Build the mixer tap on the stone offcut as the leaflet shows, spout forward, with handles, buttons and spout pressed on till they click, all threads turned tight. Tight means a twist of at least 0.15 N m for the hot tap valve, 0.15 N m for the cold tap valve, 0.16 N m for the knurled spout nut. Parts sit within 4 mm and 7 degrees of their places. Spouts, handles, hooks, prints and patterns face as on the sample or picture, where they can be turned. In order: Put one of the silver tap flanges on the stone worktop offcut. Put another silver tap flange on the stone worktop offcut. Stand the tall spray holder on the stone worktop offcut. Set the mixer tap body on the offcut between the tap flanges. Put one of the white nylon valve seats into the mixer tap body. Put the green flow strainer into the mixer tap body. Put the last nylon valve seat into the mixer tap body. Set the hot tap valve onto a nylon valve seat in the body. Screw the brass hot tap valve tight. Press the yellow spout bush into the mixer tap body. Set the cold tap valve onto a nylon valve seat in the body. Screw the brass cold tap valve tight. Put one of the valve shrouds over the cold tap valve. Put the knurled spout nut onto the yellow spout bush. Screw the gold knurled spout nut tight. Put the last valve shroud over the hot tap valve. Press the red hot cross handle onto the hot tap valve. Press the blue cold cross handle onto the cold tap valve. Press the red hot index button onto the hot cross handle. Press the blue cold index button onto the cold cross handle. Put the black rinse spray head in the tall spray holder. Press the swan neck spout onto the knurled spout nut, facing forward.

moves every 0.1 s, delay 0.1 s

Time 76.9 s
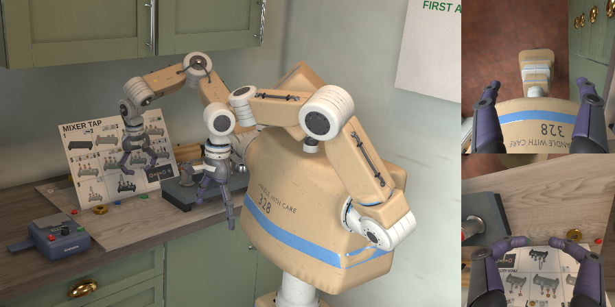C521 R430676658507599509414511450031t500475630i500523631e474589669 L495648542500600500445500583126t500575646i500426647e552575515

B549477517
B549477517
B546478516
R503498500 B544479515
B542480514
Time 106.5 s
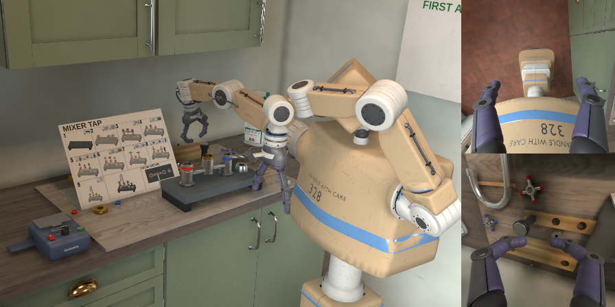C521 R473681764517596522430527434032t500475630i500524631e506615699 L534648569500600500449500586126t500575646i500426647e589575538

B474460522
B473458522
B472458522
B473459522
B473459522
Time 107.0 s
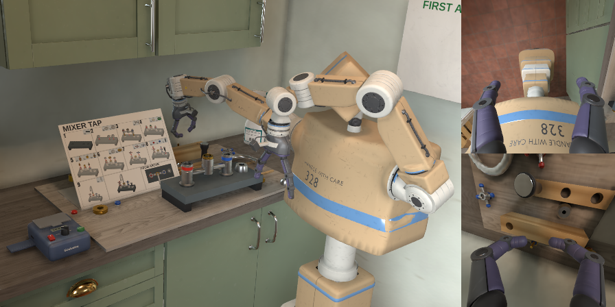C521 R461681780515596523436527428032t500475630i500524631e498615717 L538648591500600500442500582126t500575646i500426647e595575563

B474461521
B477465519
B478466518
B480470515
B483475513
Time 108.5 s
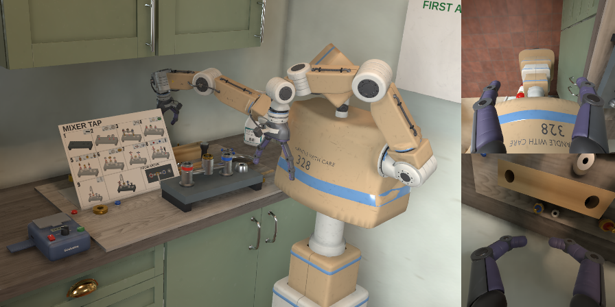C521 R443681798512596525444527422032t500475630i500524631e486615742 L539648618500600500434500575126t500575646i500426647e599575600

hold
R502502497499500501500
R500507495497500502500
R499516491492499504500
R498523487488498506500
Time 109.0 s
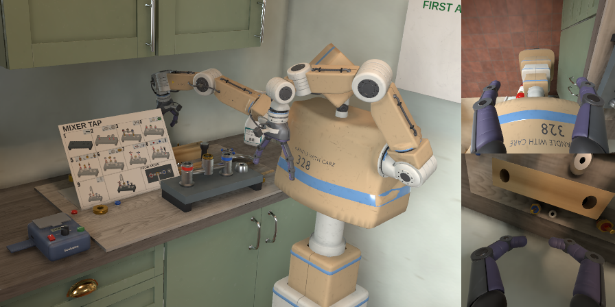C521 R442684797511597521444524421032t500475630i500524631e486615742 L539648618500600500434500575126t500575646i500426647e599575600

R498525486487499507500
R499524485487499507500
R500518488491499505500
R501510492495499503500
R502503495
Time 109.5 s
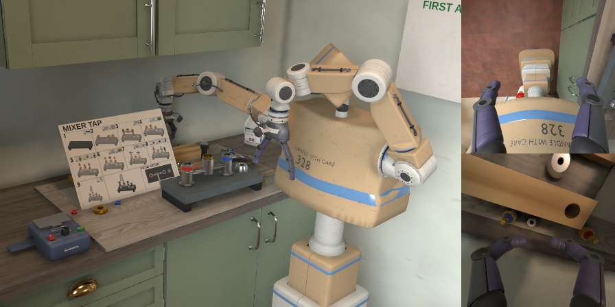C521 R440696790501600501444502417032t500475630i500524631e489618749 L540648618500600500434500575126t500575646i500426647e599575600

L502499500
hold
hold
R507498503500502500500t500505500i500495500
R511498507500505500500
R517497511500508500500
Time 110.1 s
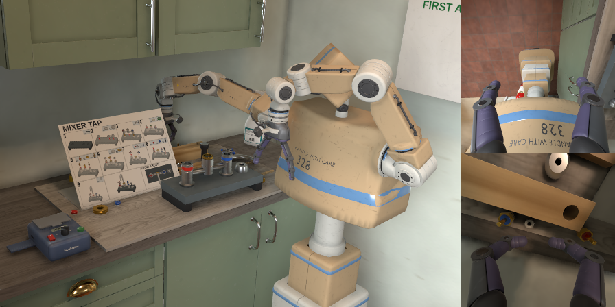C521 R440697789500600500444500417030t500476630i500523631e490618750 L539648618500600500434500575126t500575646i500426647e599575600

R521497515500510500500t500499499i500498499
R523497516500512500500t500502498i500495497
R523497516500512500500t500499499i500498499
R520501513500509500500t500502499i500495498
R516507509501507500500t500501501i500502501
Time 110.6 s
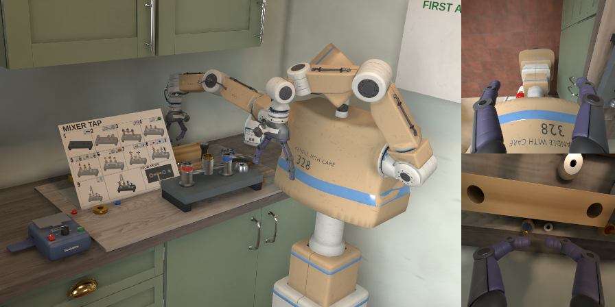C521 R449696798500600500429499429020t500480629i500517629e495619756 L540648618500600500434500575126t500575646i500426647e599575600

R510512504t500501501
R505514500500501499500
R503512499i500502501
R502509499
R502504499
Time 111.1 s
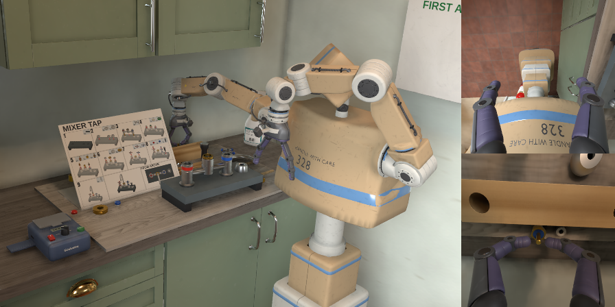C521 R453703800500600500425500434021t500481630i500518630e496623758 L539648618500600500434500575126t500575646i500426647e599575600

R503500499
hold
Rt500501500
Rt500503499i500496499
Rt500505500i500496500
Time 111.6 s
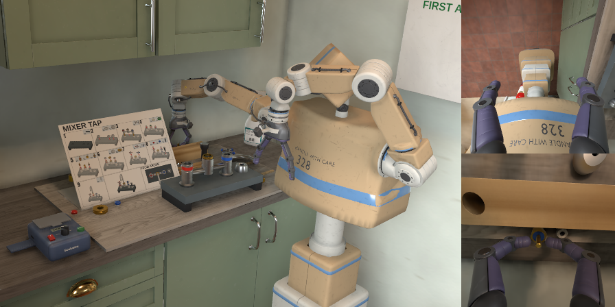C521 R453705800500600500425500434021t500481630i500519630e495624758 L539648618500600500434500575126t500575646i500426647e599575600

Ri500495500
Rt500503501i500496501
Rt500503500i500495500
Rt500503500i500495500
Rt500503500i500495500
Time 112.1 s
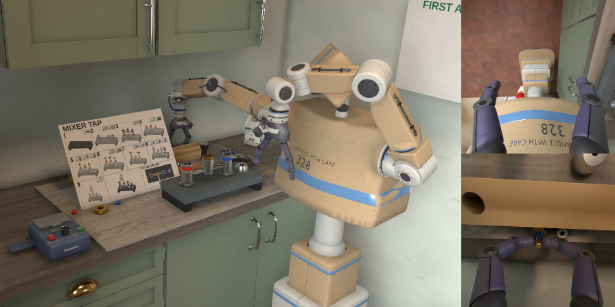C521 R453705800500600500425500434008t500487630i500512631e495624758 L539648618500600500434500575126t500575646i500426647e599575600

Rt500504500i500495500
Rt500500499i500498498
Rt500502497i500494495
Rt500505496i500491494
hold
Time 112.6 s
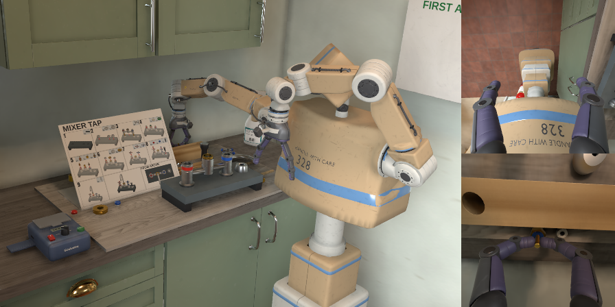C521 R453705800500600500425500434004t500488629i500509630e495624758 L539648618500600500434500575126t500575646i500426647e599575600

Rt500506497i500491496
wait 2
Ri500491495
hold
R503495500
R505492501500499501500
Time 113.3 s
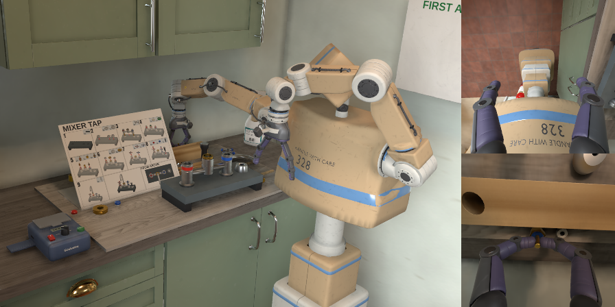C521 R453705800500600500425500434003t500489629i500509630e495624758 L539648618500600500434500575126t500575646i500426647e599575600

R510493505500496500500
R516496510500492500500
R518498513500491500500
R518498513500491500500
R515499509501493500500
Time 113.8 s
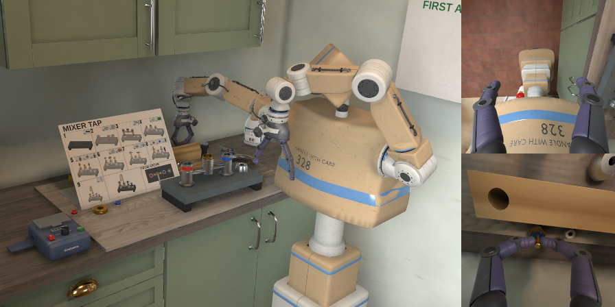C521 R457703805500600500432500427003t500489629i500509630e498624760 L540648618500600500434500575126t500575646i500426647e599575600

R510501505501495500500
R506502502
R504503500
hold
hold
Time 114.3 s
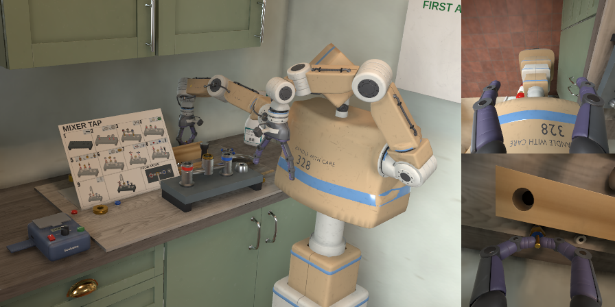C521 R461705808500600500438500422003t500489629i500509630e499626762 L539648618500600500434500575126t500575646i500426647e599575600

hold
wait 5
R503499498t500504498i500493496
Rt500501500i500497499
Rt500499500i500501500
Rt500497500i500503500
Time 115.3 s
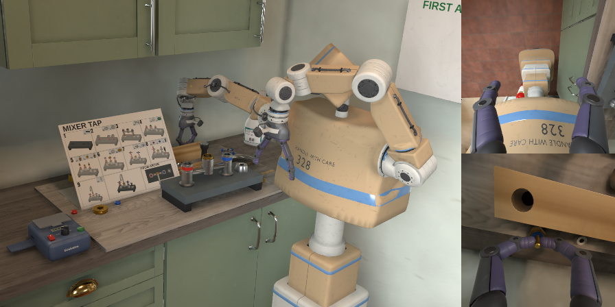C521 R461705808500600500438500422004t500488630i500509630e499626762 L539648618500600500434500575126t500575646i500426647e599575600

Rt500495500i500505500
Rt500494500i500508500
Rt500497500i500506500
Ri500503500
R502497499
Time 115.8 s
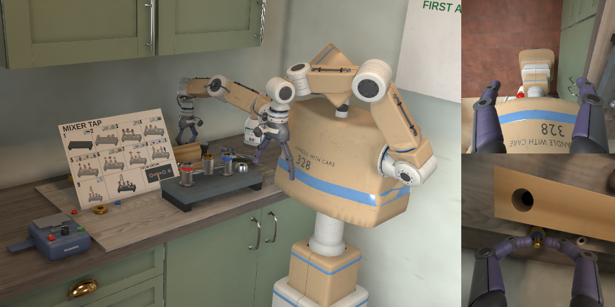C521 R461705808500600500438500422017t500482630i500516630e499626762 L539648618500600500434500575126t500575646i500426647e599575600

R502492499
R502486498t500495500i500506500
R500476496500501500500t500493500i500507500
R494471491500503500500
R481481480500506500500
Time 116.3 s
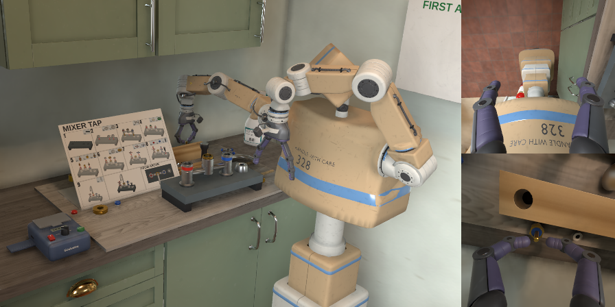C521 R460699807500600500437500422026t500478630i500521630e499622761 L539648618500600500434500575126t500575646i500426647e599575600

R470498470500509500500
R469512469499509501500
R473516474499508501500
R483516483499506501500
R494512493500503501500
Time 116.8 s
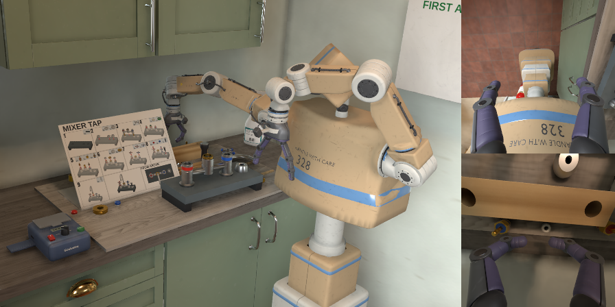C521 R446699794501600501427501432032t500475630i500524631e492621753 L539648618500600500434500575126t500575646i500426647e599575600

R500506498
hold
hold
R502498499
hold
